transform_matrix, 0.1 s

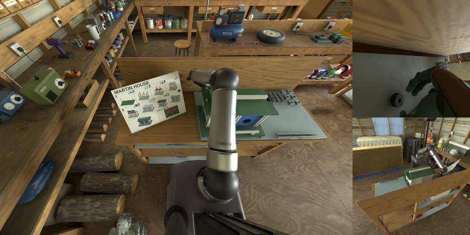R 659 -97 62, -40 -26 -88, 63 -78 -6, 35, tips 15 22 124, 24 72 125, 6 72 125, -10 40 66, -21 39 59. Base. Head 0 56. Camera 15 154 728, 56 0 -83, 0 -100 0
matrix: 0.669 0.628 -0.397 0.659 0.576 -0.776 -0.256 -0.097 -0.469 -0.058 -0.881 0.062; gripper: 0.035; thumb: 0.015 0.022 0.124; index: 0.024 0.072 0.125; middle: 0.006 0.072 0.125; ring: -0.010 0.040 0.066; little: -0.021 0.039 0.059
base: 0.000 0.000 0.000
head: 0.000 0.977

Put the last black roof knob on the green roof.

matrix: 0.669 0.629 -0.397 0.659 0.577 -0.776 -0.256 -0.099 -0.469 -0.058 -0.881 0.062; thumb: 0.015 0.022 0.125; ring: -0.010 0.040 0.065
